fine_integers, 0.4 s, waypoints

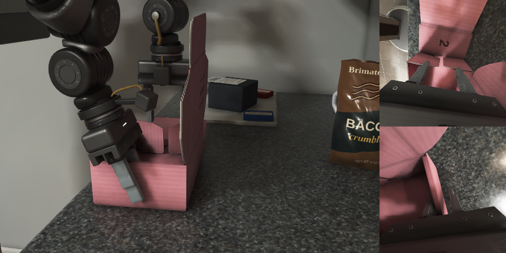R 511 -125 36, 38 7 -92, 17 -99 0, 28. L 464 105 87, 0 -1 -100, 99 15 0, 64. Base. Camera 787 -645 333, -33 89 -31, 94 34 0
51120,-12455,3627,-30357,-2552,-6158,2833,46425,10480,8716,20399,23810,-76,6369,0,0,0

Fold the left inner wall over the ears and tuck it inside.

51323,-12389,3512,-30346,-2562,-6149,2833,46369,10548,9247,20561,23759,-63,6488,-6,0,2
